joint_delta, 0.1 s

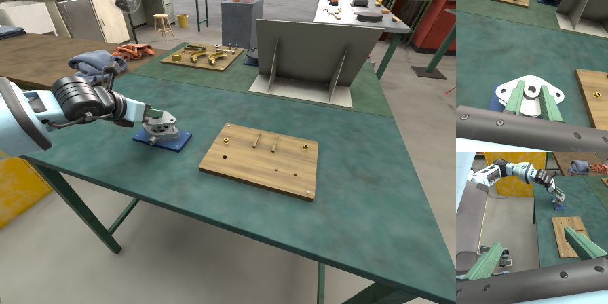R joints 115 48 -21 119 -57 91 -6, 345 -166 397, 14 81 -57, 98 -4 19, 110. L joints 112 65 -84 101 -121 39 34, 668 341 99, 79 -21 -57, -26 -97 0, 27. Torso joints 373. Camera 208 18 420, 72 16 -68, 22 -98 0

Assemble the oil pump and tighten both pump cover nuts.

L492502500499497490503473
